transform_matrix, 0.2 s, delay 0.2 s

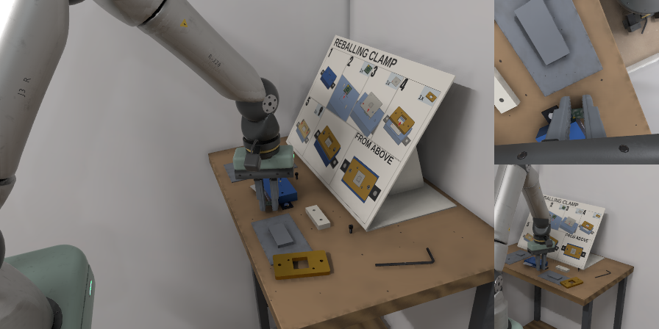R 499 182 21, 1 1 -100, -93 37 0, 14. Camera 332 -482 482, 17 86 -47, 96 -25 -11
matrix: -0.373 -0.928 0.006 0.499 -0.928 0.373 0.010 0.182 -0.011 -0.002 -1.000 0.021; gripper: 0.014

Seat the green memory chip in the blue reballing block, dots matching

matrix: -0.374 -0.927 0.000 0.499 -0.927 0.374 0.000 0.182 0.000 0.000 -1.000 0.020; gripper: 0.007
